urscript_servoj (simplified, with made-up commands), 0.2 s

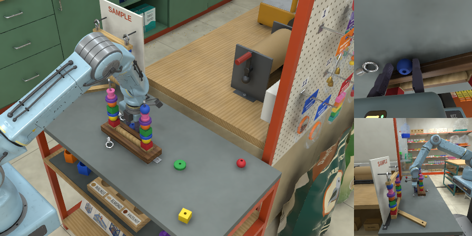R joints 11 58 25 93 -46 45 -154, 612 45 19, -3 0 -100, -11 -99 0, 44. Torso joints 576. Camera -66 -765 963, 57 51 -65, 68 -73 2
servoj([0.1962, 1.0187, 0.4324, 1.6188, -0.8077, 0.7818, -2.6872])
rq_move(98)
set_torso([0.576])

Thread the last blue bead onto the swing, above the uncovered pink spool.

rq_move(240)
